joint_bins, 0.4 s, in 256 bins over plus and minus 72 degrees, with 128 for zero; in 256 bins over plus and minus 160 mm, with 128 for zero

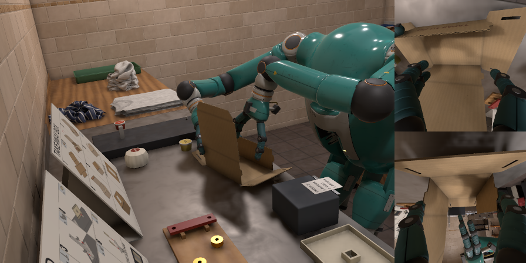R joints 63 51 -34 90 107 -76 -150, 504 -84 62, -12 76 -64, -99 -15 0, 126, tips 0 -75 145, 12 74 146, -12 73 146. L joints 94 50 -62 115 74 -87 -5, 482 43 99, 30 -16 -94, 0 99 -16, 116, tips 0 67 145, 12 -66 146, -12 -66 146. Torso joints 440. Base. Camera 1003 915 542, -36 -86 -36, -90 42 -10

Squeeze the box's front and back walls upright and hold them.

128 128 128 128 128 128 128 255 128 128 128 128 128 128 128 128 128 108 153 137 145 128 146 125 234 128 128 128 128 128 128 128 128 128 128 128 128 128
